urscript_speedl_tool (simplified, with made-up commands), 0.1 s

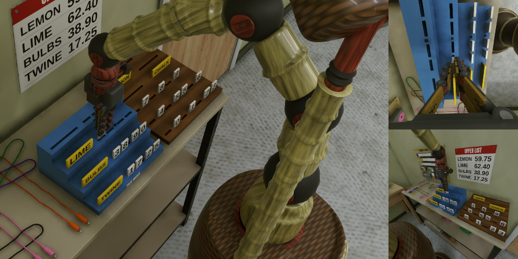R -62 1155 949, 0 100 0, 82 0 -57, 5. Camera 1302, 13 76 64, 99 -17 0

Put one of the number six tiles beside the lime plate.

speedl(in_tool([0.001, 0.000, 0.000, 0.00, 0.00, 0.00]), a=5)
rq_move(255)
